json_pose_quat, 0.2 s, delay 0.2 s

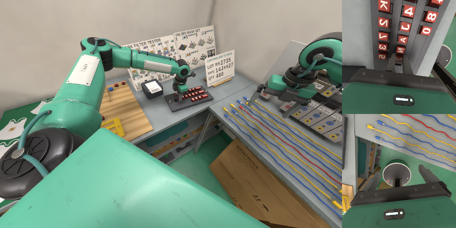R 560 -142 232, 0 0 -100, 0 -100 0, 110. L 636 266 39, -1 0 -100, -62 -78 0, 19. Base. Head 29 51. Camera 122 38 562, 55 31 -78, 49 -87 0
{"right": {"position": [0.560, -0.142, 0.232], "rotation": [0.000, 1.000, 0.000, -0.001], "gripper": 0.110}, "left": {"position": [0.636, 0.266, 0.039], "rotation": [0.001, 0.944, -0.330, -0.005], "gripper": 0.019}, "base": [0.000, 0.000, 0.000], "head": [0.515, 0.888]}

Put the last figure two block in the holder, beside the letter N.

{"left": {"position": [0.637, 0.265, 0.038], "rotation": [0.001, 0.944, -0.330, -0.004], "gripper": 0.032}}
